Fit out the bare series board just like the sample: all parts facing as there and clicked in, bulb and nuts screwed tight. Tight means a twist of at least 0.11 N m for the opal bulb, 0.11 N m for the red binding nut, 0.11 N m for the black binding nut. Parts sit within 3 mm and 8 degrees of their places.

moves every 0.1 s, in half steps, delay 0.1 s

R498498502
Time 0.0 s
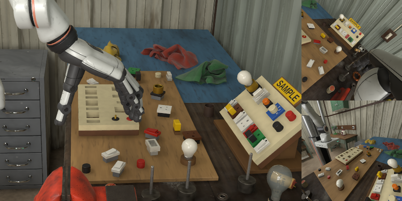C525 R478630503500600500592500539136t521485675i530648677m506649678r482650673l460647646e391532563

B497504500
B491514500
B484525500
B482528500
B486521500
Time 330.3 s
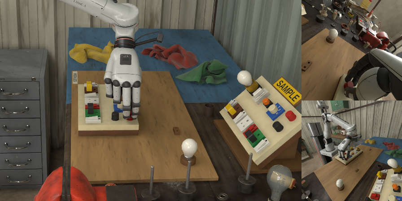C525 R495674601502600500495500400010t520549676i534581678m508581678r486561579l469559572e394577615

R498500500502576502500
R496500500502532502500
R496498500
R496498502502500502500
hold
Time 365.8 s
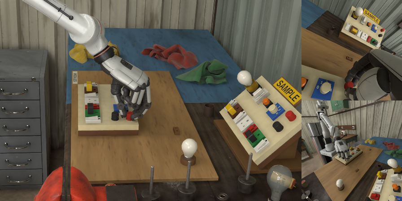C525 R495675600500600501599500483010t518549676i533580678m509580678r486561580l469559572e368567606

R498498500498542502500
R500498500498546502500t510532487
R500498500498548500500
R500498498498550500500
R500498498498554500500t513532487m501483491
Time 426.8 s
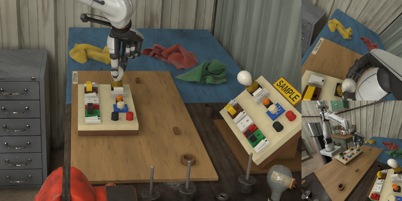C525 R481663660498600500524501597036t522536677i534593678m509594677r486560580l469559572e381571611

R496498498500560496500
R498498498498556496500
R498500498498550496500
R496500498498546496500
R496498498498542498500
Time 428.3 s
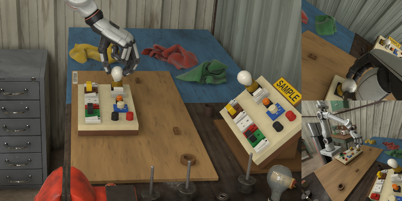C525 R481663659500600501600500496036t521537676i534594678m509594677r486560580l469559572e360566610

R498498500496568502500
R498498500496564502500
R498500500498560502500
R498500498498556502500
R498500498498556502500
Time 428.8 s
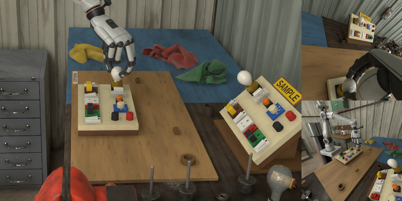C525 R481663660501600501580500440036t520537676i534593678m509595677r486560580l469559572e369568618

R498500498498554502500
R498500498500554502500t505512498i498492498
R496502498500556504500
R496502498500556504500
R498504498500556502500t508512498
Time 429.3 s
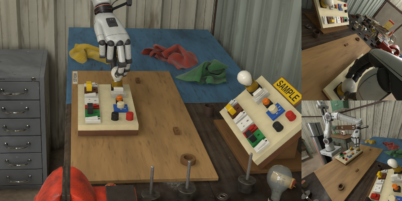C525 R481662660501600501540500408035t518538676i534593678m509594677r486560580l469559572e381574628

R496506498500556502500
R496506498500556504500
R496506498500556504500
R496506500500556504500
R496504500500550504500
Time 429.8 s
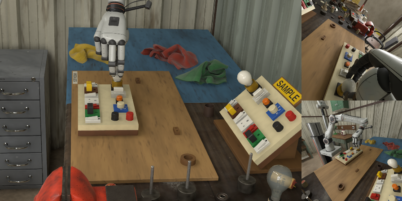C525 R481662660501600500489500401034t520538676i534593678m509594677r486560580l469559572e394582636

R498506500502528502500
R496506500502510502500
hold
hold
R494504500t504507498i499495498m500496499
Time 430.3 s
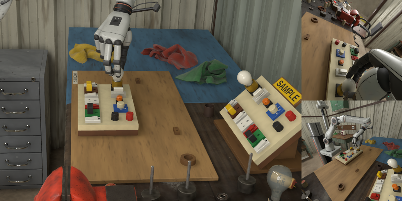C525 R481662660501600500467500406034t520538676i534592678m509595677r486560580l469559572e400586638

R494504500500498502500t501502500i500499500m500499500
R494504500500494502500t500499500i500501500m500501500
R496504500502490502500t500499500i500502500m500502500
R498504500502484502500t499498500i499502500m500502500
R498502500500472500500t499498500i499502500m500503500
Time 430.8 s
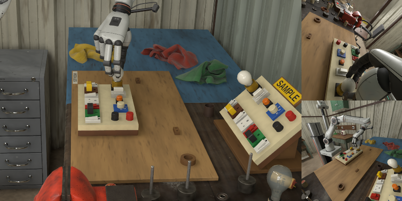C525 R481663660500600500472500404039t521536676i535596678m509596677r486560580l469559572e400586637

R498498498500450500500t500494500i499508500m500507500r500499502l500499502
R498496498502428500500t501494500i500509500r500498506l501496504
R500496498502418500500t501496500i500506500r500499505l501497507
R500496498500416498500i500501500r500498509l501499504
R498496498500416498500l500500503
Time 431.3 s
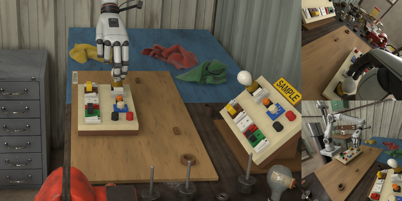C525 R481663660499600500530500404053t521529676i534605678m509603677r486559586l470556578e387577632

R498496498502422498500r500499506l500500502
R498496498502452498500l500500502
Rr500500502l501500502
Rl501500502
R500498500500500498500l501500503
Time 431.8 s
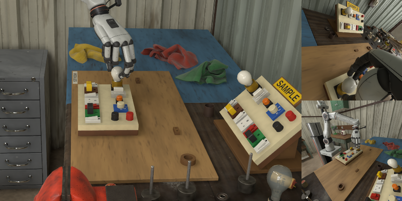C525 R481663660499600500568500427053t521529676i534604678m509603677r486557593l470556581e374570623

hold
Rt500503500i500497500m500498501l500500502
Rt500505500i500494500m500496501
Rm500495500
Rt500504500i500494500m500494500
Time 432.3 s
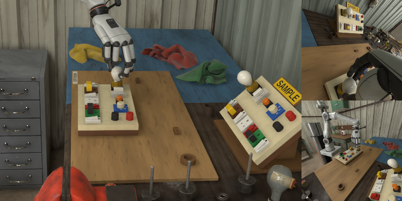C525 R481663660500600500568500427046t521533676i534600678m509601678r486557594l470556584e374570623

Rt500503500i500494500m500494500
Rt500504500i500494500m500495500
Rt500499500i500499499m500500499
R498498498t500504499i500497499m500497499r500500499l500500499
Rt501510498i499495499m500495498r500500496l501501496
Rt501514497i499493499m500492498
Ri499493498r500500496l501501496
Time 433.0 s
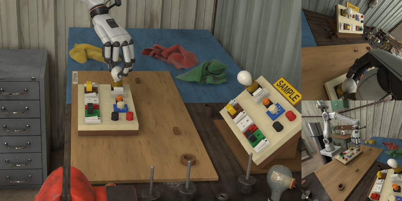C525 R481663660500600500568500427038t521536676i534594678m509596678r486557592l470556583e374570622

Rt501513497i499492498m500492498r500500496l501501497
Rr500500496l500501497
Rr500501496l500501497
Rr500501496l500501497
hold
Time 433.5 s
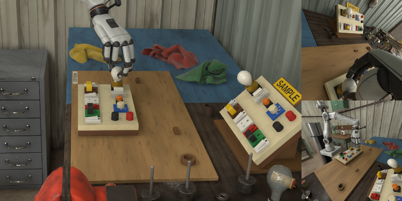C525 R481663660500600500568500427036t521537676i534594678m509595678r486557586l470558577e374570622

R498498498502502500500r499501496l500501497
R498498498502518500500
R498498498500538500500
R498498498500558500500r500502499l500500499
R498498498500570502500
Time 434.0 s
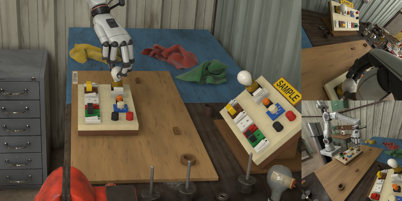C525 R481663660500600500557500418036t519537676i534593678m510595678r486558581l469559573e377571625

R500500500500570502500t506513497r500502499
R500502500500562502500
R498504500500558502500t508512498m499492497r499501499
R498504500500556502500
R496504498500556504500
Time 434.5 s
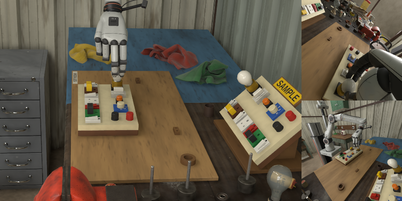C525 R481662660501600500501500400034t518538676i534592678m509595678r486561580l469559572e392580634

R496506498500552502500
R498506500500534502500
hold
hold
Rt507512498
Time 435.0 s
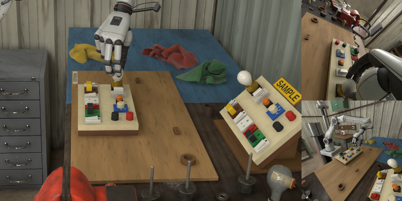C525 R481662660501600499467500406034t520538676i534592678m509595678r485561579l469559572e401587638

hold
R496502500
R496498500
R496494500
R496492500
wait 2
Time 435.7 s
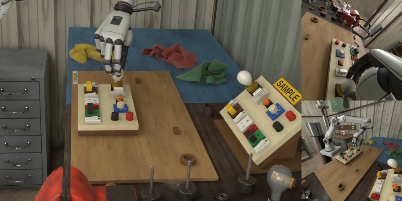C525 R481662660500600500467500406033t522539676i535592678m509595678r485561579l469559572e401587638

hold
Rt502506499i499497499m500496499
R498496498t499500500i500499500m500501500
Rt500499500i500501500
Rt500499500i500502500m500502500
Rt500498500i500502500m500502500
Rt500497500i500503500m500503500
Rt500492500i500509500m500508500r500500504l501498503
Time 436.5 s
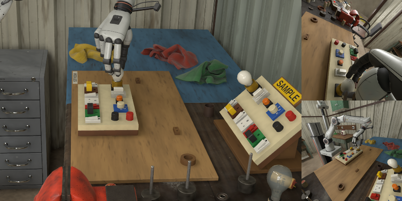C525 R481661660500600500466500406038t523537677i535595678m509597678r485561579l469559572e401587638

Rt499492500i499510500m500508500r500498505l501496505
Rt499494500i499507500r500497510l501498507
Rl501499505
Rr500500505
Rr500500503l501500502
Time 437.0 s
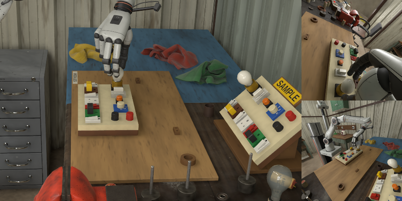C525 R481661660500600500466500406056t522528677i534606678m509606678r486558589l469556580e401587638

Rr500500503l501500502
Rl500500503
R498486498r500499502
R496466498l500500502
R494450494502490500500l501500501
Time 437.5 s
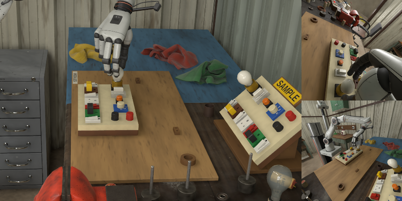C525 R481660660500600500467500406057t522527677i534606678m509606678r486557593l469556583e401587638

R492442488500470500500
R488442478500454500500
R484448468500444500500
R482456460500442498500
R480464458500442498500
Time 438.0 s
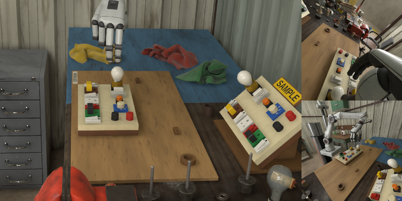C525 R479646655499600500498500400057t522527677i534606678m509606678r486557594l470556584e389577631

R478468454500442498500
R474472450500442498500
R472474446500438498500
R472476442500438498500
R474482444500442498500
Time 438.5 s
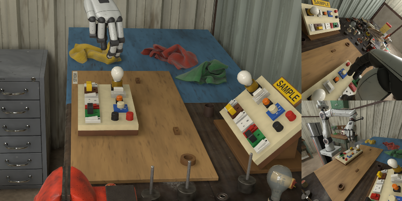C525 R473638643500600501552501415057t522527677i534606678m509606678r486557594l470556584e364567614

R478492452500450498500
R484500466498466498500
hold
hold
hold
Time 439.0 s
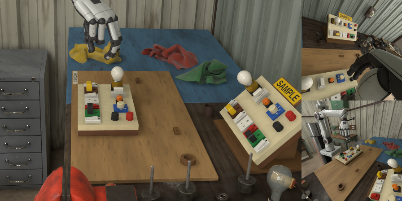C525 R468636632500600500580500440057t522527677i534606678m509606678r486557594l470556584e346566604

hold
hold
hold
R500500498
hold
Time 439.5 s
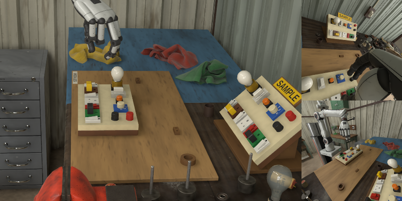C525 R468636633500600500580500440057t522527677i534606678m509606678r486557594l470556584e346566604

R500500498
hold
hold
hold
hold
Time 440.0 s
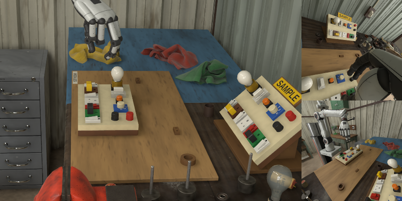C525 R468637632500600500580500440057t522527677i534606678m509606678r486557594l470556584e346566604

done
